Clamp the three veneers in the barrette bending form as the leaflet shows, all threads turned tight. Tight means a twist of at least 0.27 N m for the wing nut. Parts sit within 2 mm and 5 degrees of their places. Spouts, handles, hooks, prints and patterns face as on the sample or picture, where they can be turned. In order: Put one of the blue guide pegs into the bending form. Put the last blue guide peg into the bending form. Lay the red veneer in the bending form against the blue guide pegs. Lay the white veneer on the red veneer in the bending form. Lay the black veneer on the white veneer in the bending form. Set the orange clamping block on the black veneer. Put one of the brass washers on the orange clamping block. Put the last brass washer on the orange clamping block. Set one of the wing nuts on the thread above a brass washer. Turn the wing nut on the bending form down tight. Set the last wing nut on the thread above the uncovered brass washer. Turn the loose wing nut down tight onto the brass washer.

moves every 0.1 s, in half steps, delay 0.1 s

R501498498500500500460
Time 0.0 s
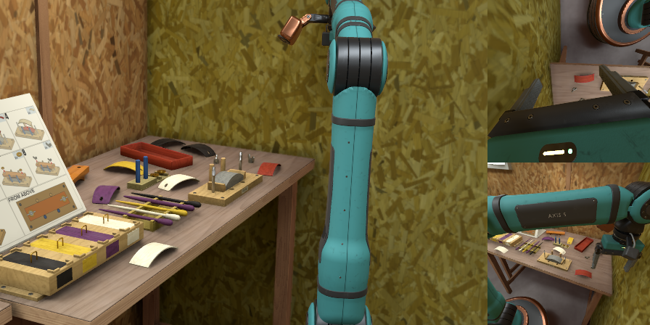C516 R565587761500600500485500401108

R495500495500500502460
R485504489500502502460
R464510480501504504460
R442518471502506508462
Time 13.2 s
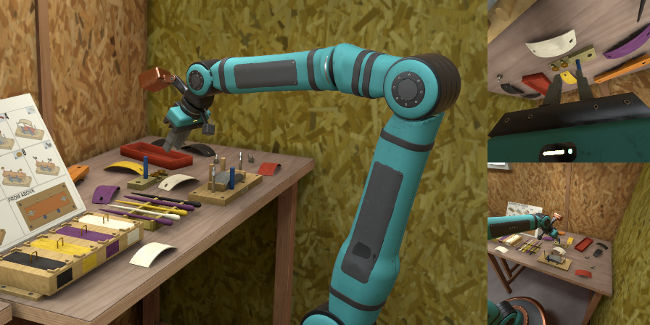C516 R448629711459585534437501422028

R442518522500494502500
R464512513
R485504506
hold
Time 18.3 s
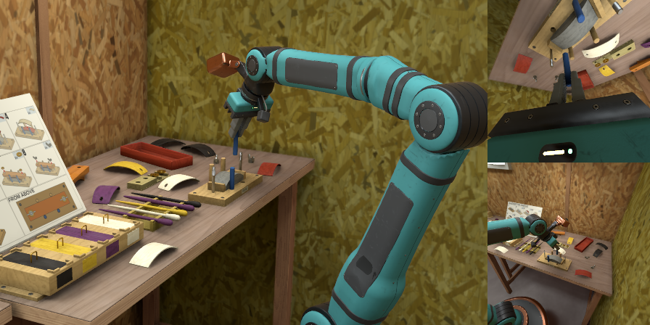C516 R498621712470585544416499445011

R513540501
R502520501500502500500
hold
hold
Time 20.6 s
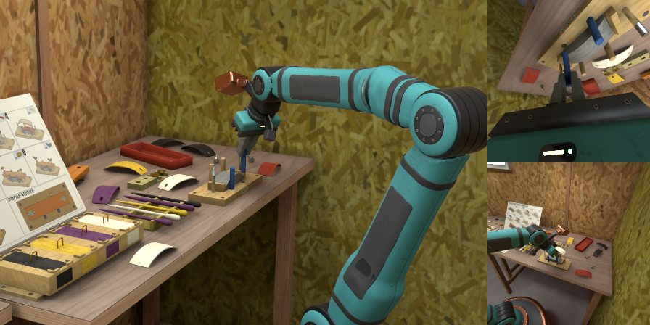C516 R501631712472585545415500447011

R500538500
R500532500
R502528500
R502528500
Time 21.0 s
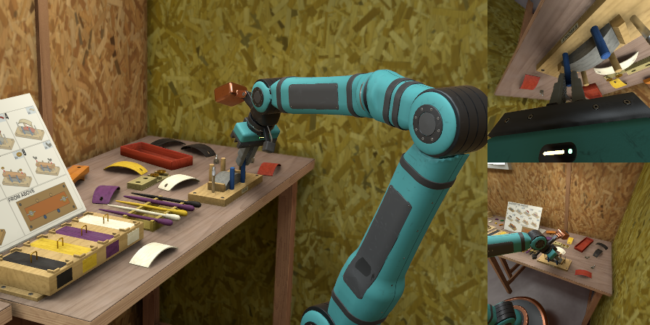C516 R501638712471584545415500447011

R502528500
R502528500
hold
hold
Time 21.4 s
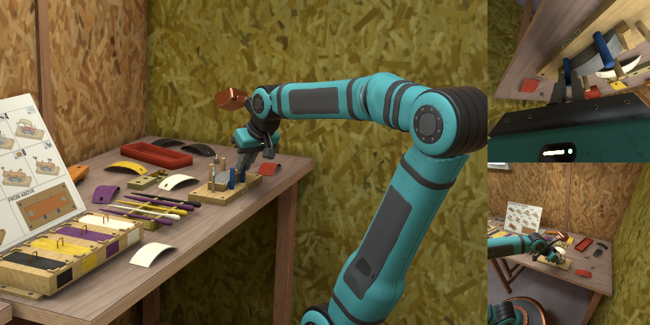C516 R501640712471584546415500447011

R502510500
R502506500
R502502500
R502500500
R502498500
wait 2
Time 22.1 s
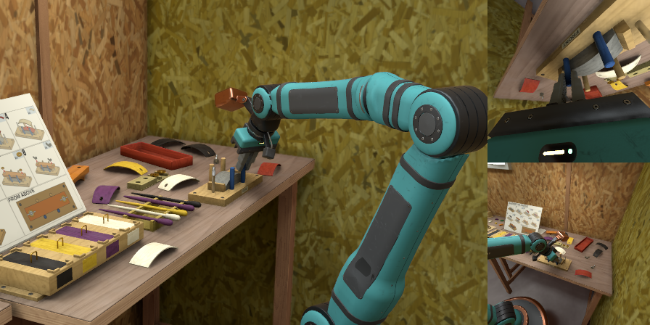C516 R501640712471584545415500447011

R502498500500500500517
hold
hold
hold
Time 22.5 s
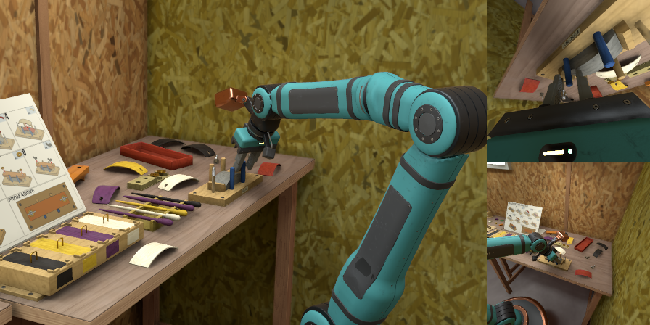C516 R501640712471584545415500447028

R500500502
hold
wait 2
R503490497
R507478494
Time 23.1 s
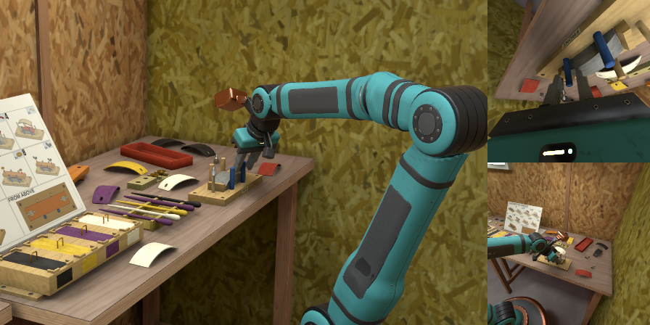C516 R501640712471584545415500447028

R508454492500502500500
R514438497500506500500
R520436524496520499500
R529448553493534496500
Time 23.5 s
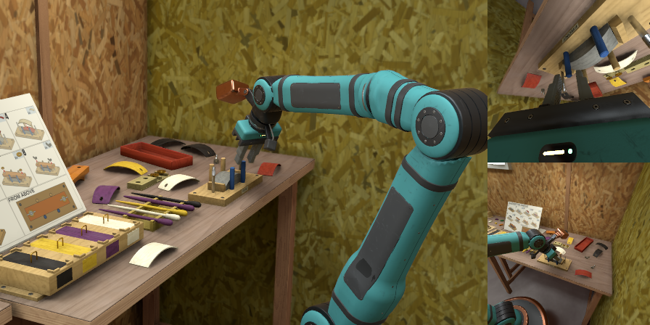C516 R502632711473584546414500449028

R537470586488548495500
R545488600486554495528
R548502606485560495500
R547510602485560495500
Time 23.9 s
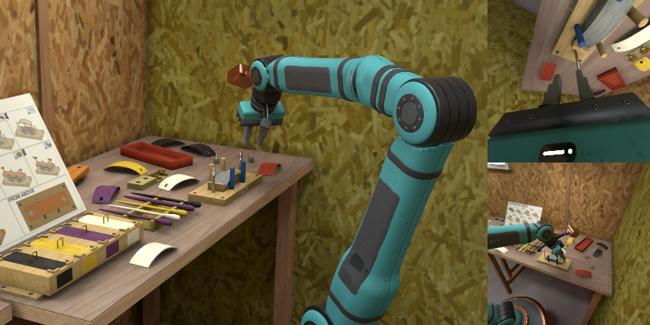C516 R510627729491589544402499482056

R544520596487556497500
R540532591487550499500
R535542578490542500500
R530546565492534500500
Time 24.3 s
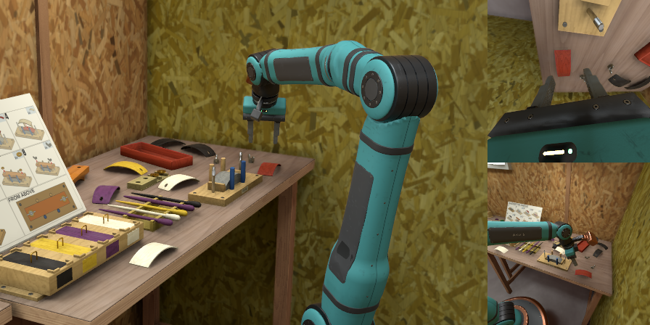C516 R516631745504593537401499512056

R520536542496524499500
R512524526498514500500
R507512511500506500500
hold
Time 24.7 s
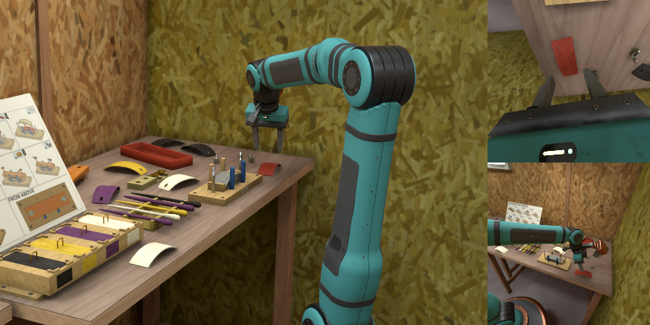C516 R520637753509594533404499527056

hold
R501498498500500500500
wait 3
R501496498
R501496496
hold
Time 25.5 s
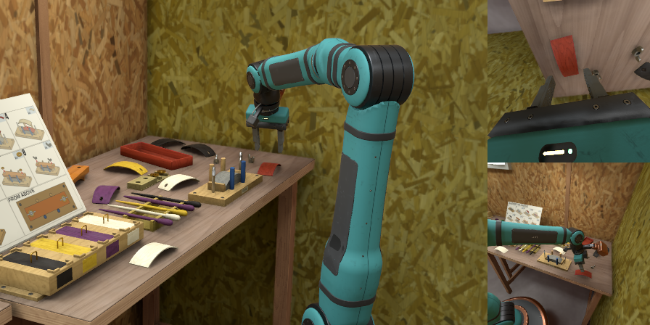C516 R520638753509594533404500527056

hold
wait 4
R504504501
R505512503
R506528509500502500500
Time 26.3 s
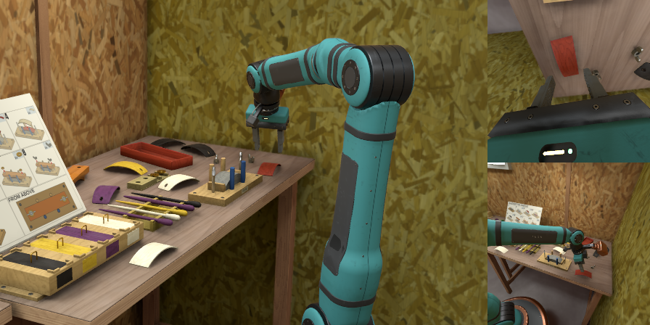C516 R520639753509594533404500527056

R507538511
R507542513
R505536511
R504526507
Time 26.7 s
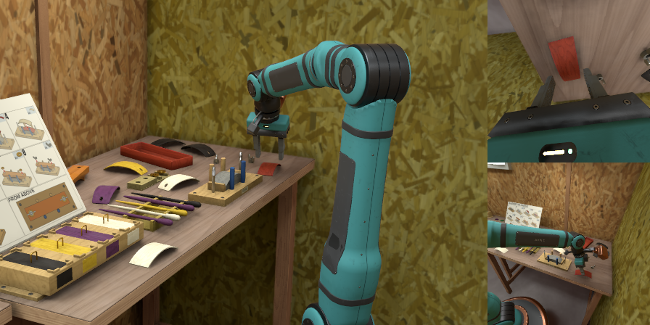C516 R521646756509594533404500528056

R503516505
R502508501
hold
hold
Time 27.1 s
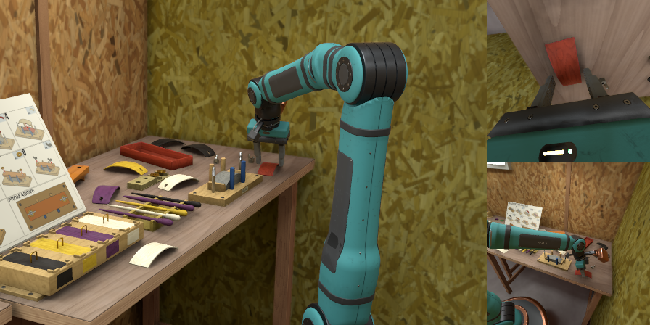C516 R521649756509594533404500528056

R501498498500500500485
hold
hold
hold
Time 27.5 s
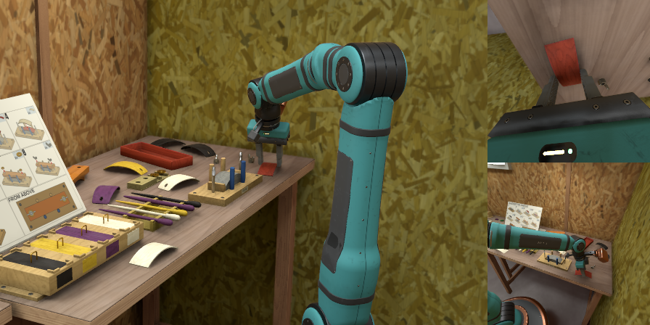C516 R521649757509594533404500528043

hold
R502498500500500500495
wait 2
R501498498
hold
R501496498
R501488498
R501474498
R499450496
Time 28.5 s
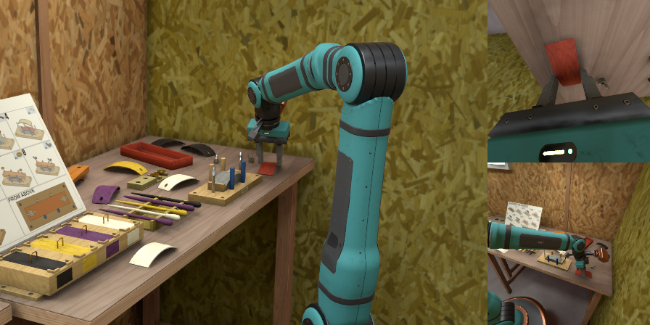C516 R521648756510594533404500528043

R498426492
R495404487500502500500
R489392478500504500500
R474406453500506500500
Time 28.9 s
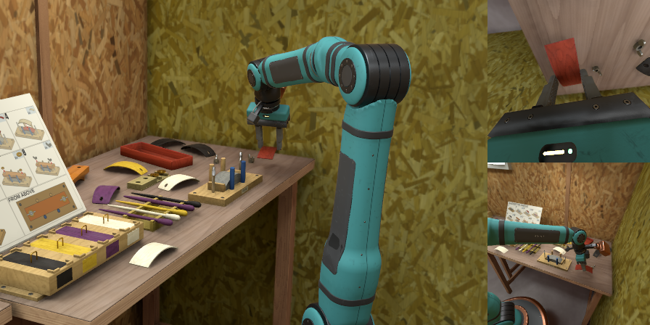C516 R519629754510594533404500529043

R460430427500506500500
R447462406500508500500
R441482399500508500500
R438498396498508500500
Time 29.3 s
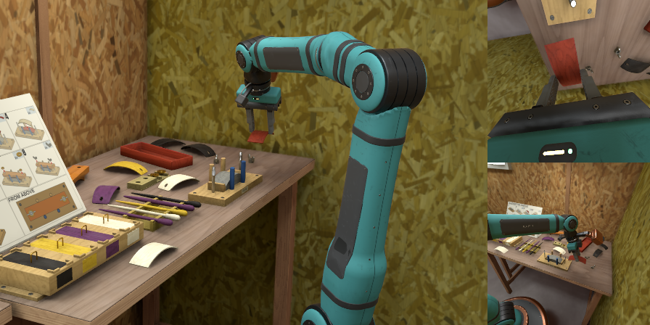C516 R511622739512594533406500534043

R438502394498508500500
R438506394498508500500
R440512397498506500500
R445518408499506502500
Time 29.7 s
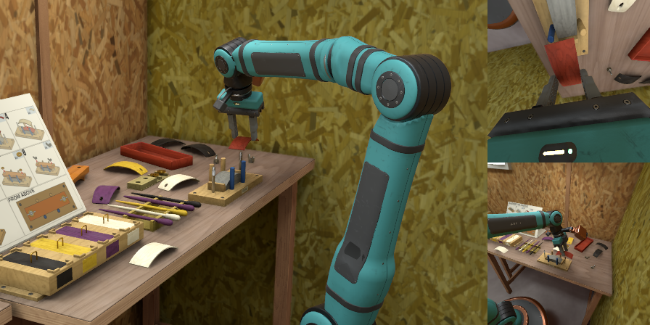C516 R498624717514594532408501539043

R455520422
R468518444498504500500
R479512464
R490508482498502500500
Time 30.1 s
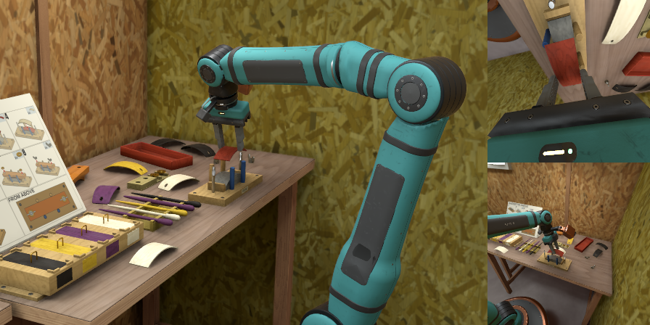C516 R492627708515594532409501541043

hold
hold
hold
R502498500
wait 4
R502506500
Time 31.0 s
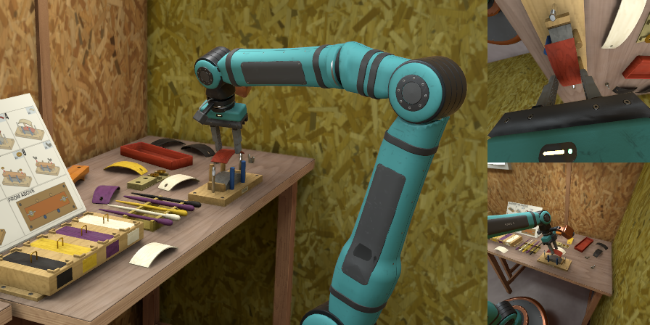C516 R492627707514594531409501541043

R501514498
R501526498500502502500
R502534500
R502538500
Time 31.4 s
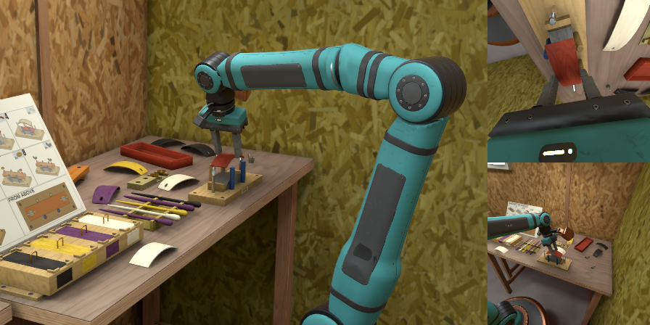C516 R492632707514594531409500542043

R502540500
R500534500
R502530500
R502522500
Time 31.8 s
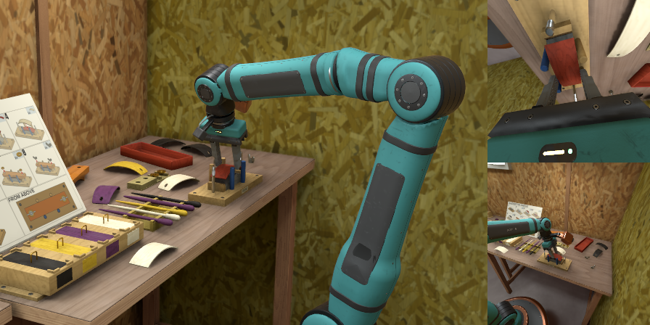C516 R492639707514594531409500542043

R501516498
R501508498
hold
R502500500
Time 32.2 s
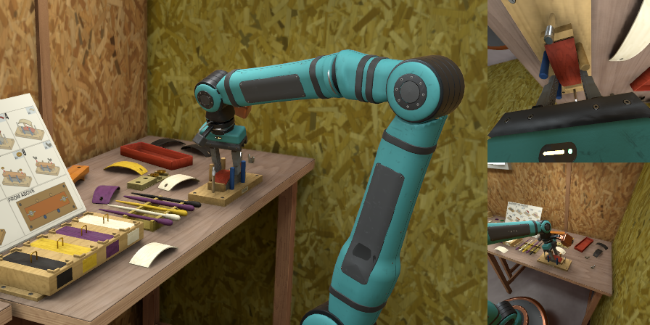C516 R492641707514594531409500542043

hold
hold
R502498500500500500510
R502498500500500500509
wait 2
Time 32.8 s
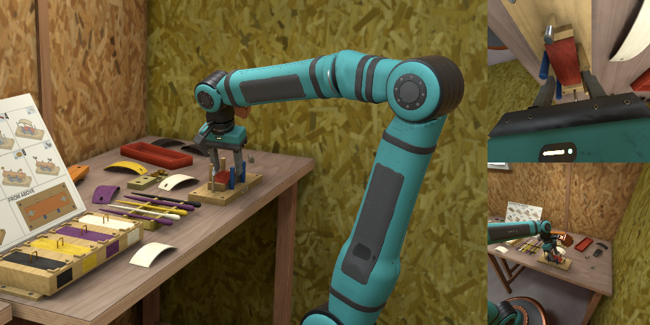C516 R492641707514594531409500542052

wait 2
R502488500
R501474498
R501450496
R497432486498500500500
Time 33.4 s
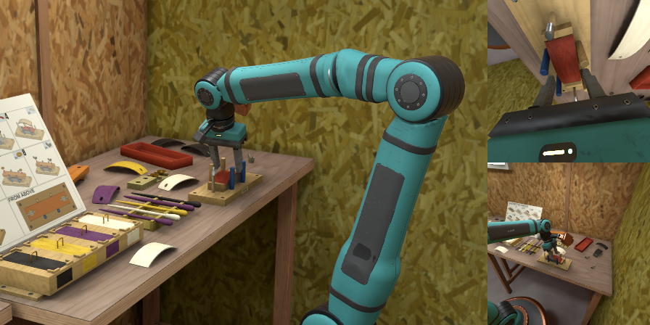C516 R492636707514594531409500542052

R488432458495500503500
R478448425489500505500
R471472398485500508500
R464490385483500508504
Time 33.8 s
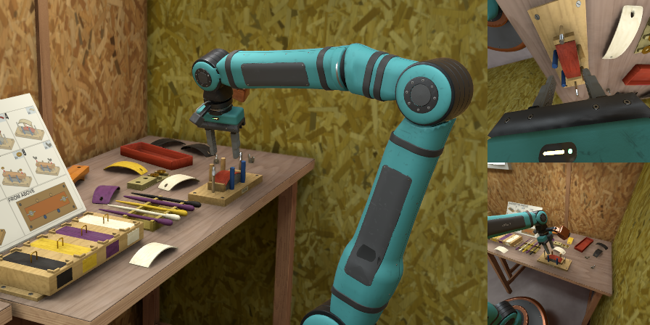C516 R488627695512596526409500542052

R462498377483500508500
R462500377483500508500
R462502377481502509500
R462502377481502509500
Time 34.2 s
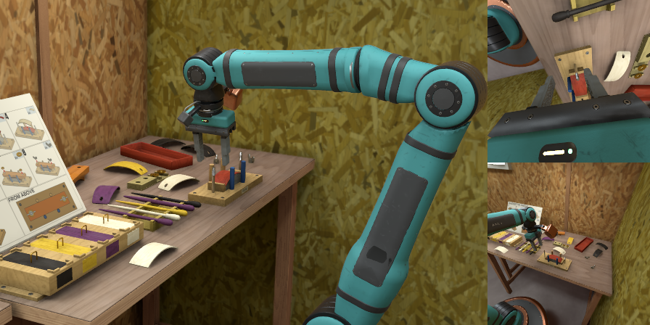C516 R480627670506599515409499543056

R462502375481502509500
R462500375481500509500
R462502377480500509500
R462502377480500509500
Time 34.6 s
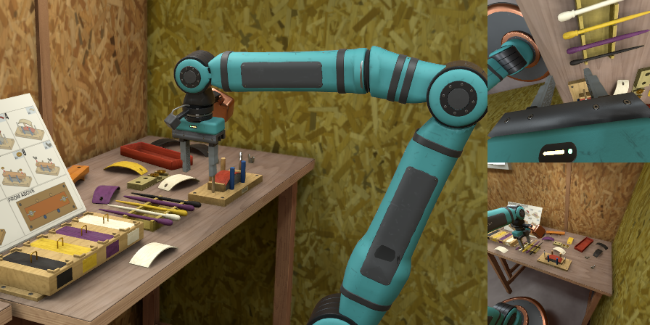C516 R474627650502600506410499543056

R462502377481502509500
R462500375481500509500
R462502375480500509500
R462504375478500509500
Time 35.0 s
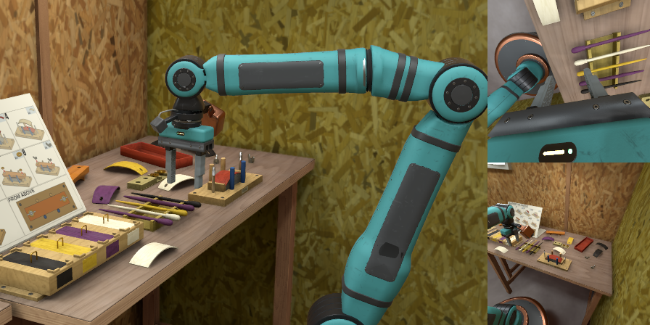C516 R466628624496600493410499543056

R463516379480502509500
R464528385483502508500
R470540402487500507500
R477544419489500505500
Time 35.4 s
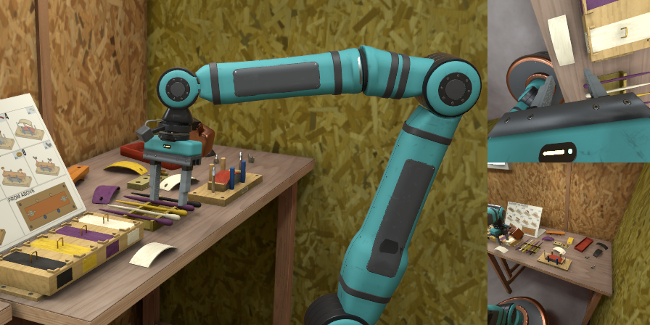C516 R460632606492599485410499544056

R485538444491500504500
R490526465
R496512484
R499504494498500500500
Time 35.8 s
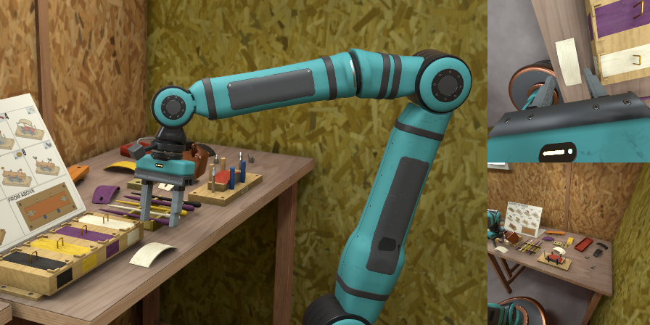C516 R458638598490598481410500544056

hold
hold
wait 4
R502498501
hold
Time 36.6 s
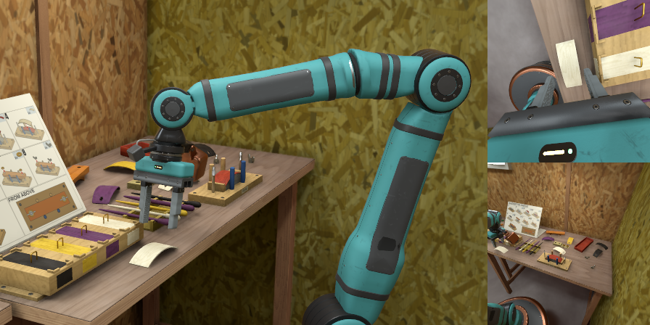C516 R458638598490598480410500544056

hold
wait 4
R500506498
R499514496
R496528493498502500500
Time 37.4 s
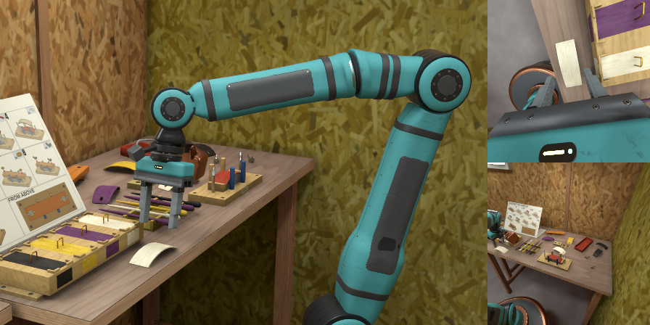C516 R457639598490598480410500544056

R496538491
R494542491
R496538493
R499528494
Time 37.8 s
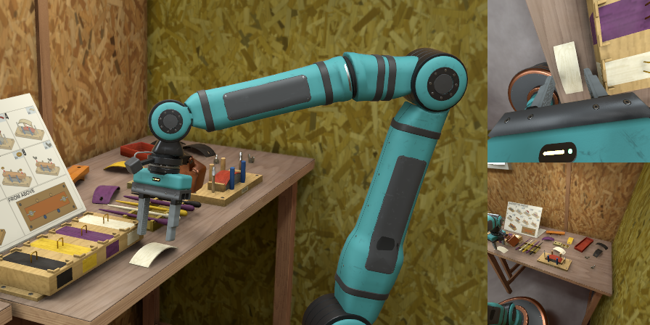C516 R456647596490597480411500545056

R501518496
hold
R502502500
R502500500
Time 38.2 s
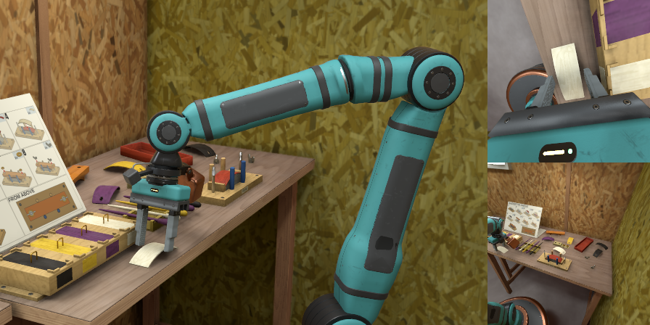C516 R456649595490597480411500545056

R502500500500500500484
hold
hold
hold
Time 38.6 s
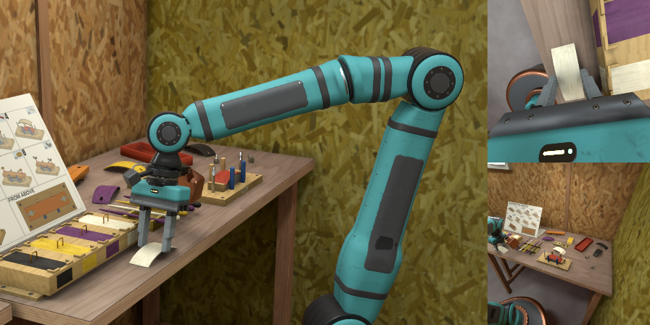C516 R456650595490597480411500545043

hold
R502498500500500500495
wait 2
R502486501
R502474501
R503448503
R503426505
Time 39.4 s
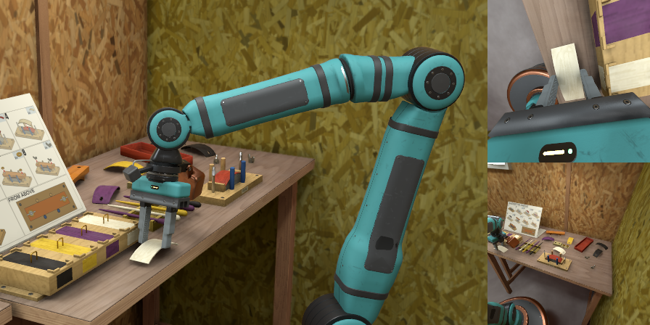C516 R456645596490597480411500545043

R505404513
R509394522
R518408551
R527432580500498500500
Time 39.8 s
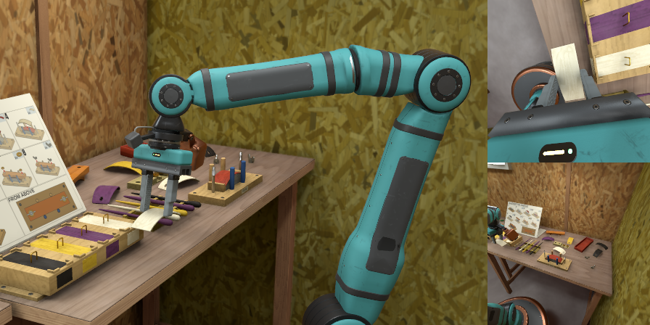C516 R458626602490597480410500545043

R535464603
R540486614
R541498618
R541500618502498500500
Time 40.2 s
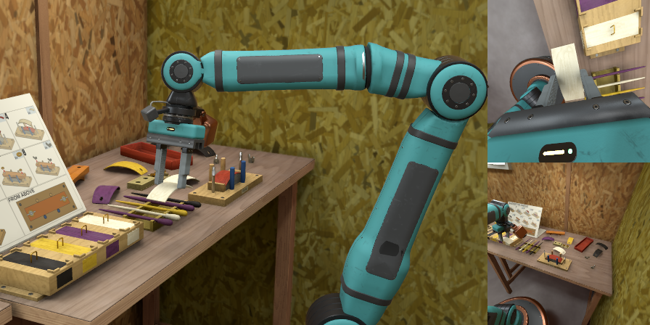C516 R465623623490597479410500544043

R541500618
R539502618
R541502620
R539502620
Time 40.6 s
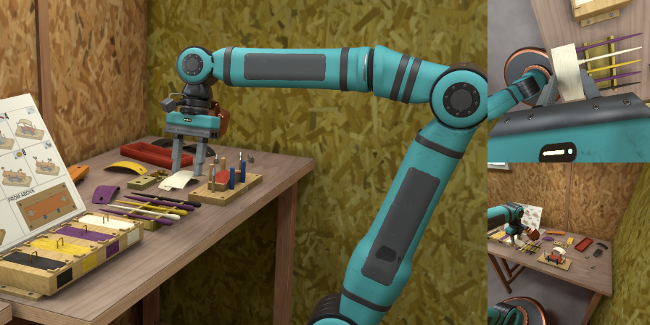C516 R472623645490597478410500543043

R541500620
R541500618502498500500
R541500618
R539502620
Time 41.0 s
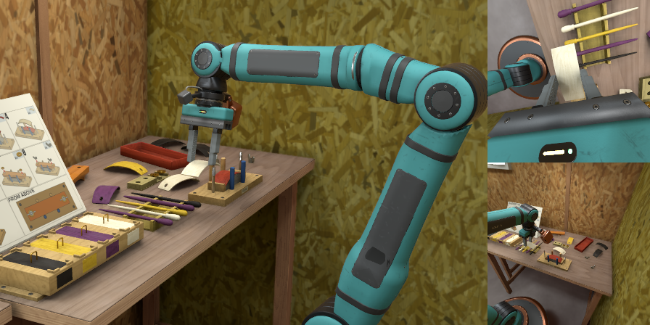C516 R479623667490597478409500542043

R539502620
R541504620
R541508618502498500500
R540512616
